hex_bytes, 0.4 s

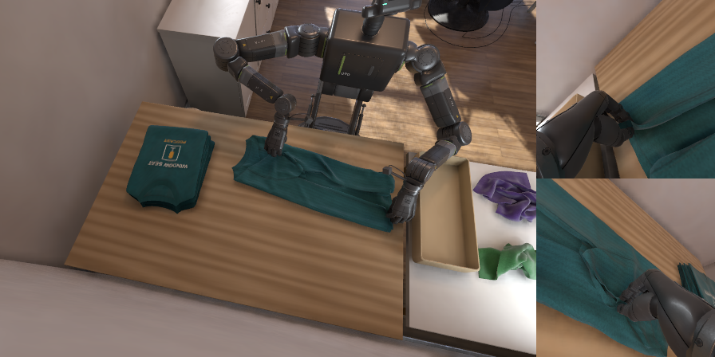R 36 1043 586, 2 100 5, -37 5 -93, 1, tips 15 38 126, 21 55 127, 4 55 126, -12 56 122, -28 61 110. L 467 1051 306, -1 100 -3, 29 3 96, 4, tips 15 -36 125, 21 -53 126, 4 -57 125, -12 -53 122, -27 -55 109. Base. Camera 1070, -1 92 40, 100 1 0

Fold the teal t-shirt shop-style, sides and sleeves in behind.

8078177FE800800800FFF7FF80F8018037E97FA7FE7D47FF7FF7B780280A7987FB8027F37FD800800800FFF7FC7D17FE80182B7F27FF8587F88008278017FF828801800800800
